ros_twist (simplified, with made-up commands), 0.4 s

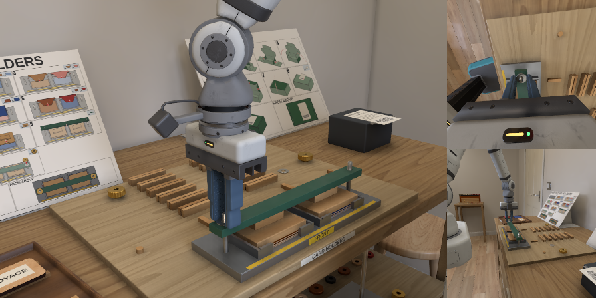R 441 215 906, 0 1 -100, 98 -21 0, 21. Base. Camera 101 644 1191, 59 -74 -33, -79 -62 -2

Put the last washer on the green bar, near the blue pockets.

twist: {linear: {x: 0.001, y: 0.000, z: 0.004}, angular: {x: 0.00, y: 0.00, z: 0.00}}
gripper: {position: 0.034}
cmd_vel: {linear: {x: 0.000, y: 0.000}, angular: {z: 0.000}}
